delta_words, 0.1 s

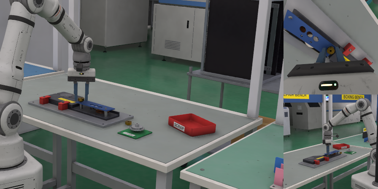R -227 523 1891, 0 100 0, -99 0 -11, 31. Camera 592, 1 25 97, 100 -5 0

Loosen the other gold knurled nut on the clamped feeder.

R right 0 cw 30
